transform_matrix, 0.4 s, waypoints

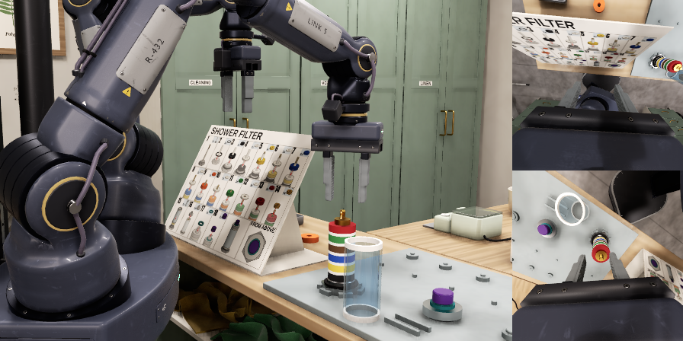R 462 51 186, 0 0 -100, -94 33 0, 44. L 270 300 323, 0 0 -100, 58 -81 0, 62. Base. Camera 324 -890 365, -1 99 -15, 100 1 0
right matrix: -0.330 -0.944 -0.002 0.462 -0.944 0.330 0.004 0.051 -0.003 0.003 -1.000 0.186; gripper: 0.044
left matrix: 0.813 0.582 0.001 0.270 0.582 -0.813 0.000 0.300 0.001 0.001 -1.000 0.323; gripper: 0.062
base: 0.000 0.000 0.000

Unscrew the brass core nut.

right matrix: -0.712 -0.703 -0.005 0.461 -0.703 0.712 0.002 0.068 0.002 0.005 -1.000 0.146
left matrix: 0.813 0.582 0.001 0.270 0.582 -0.813 -0.001 0.300 0.000 0.001 -1.000 0.323
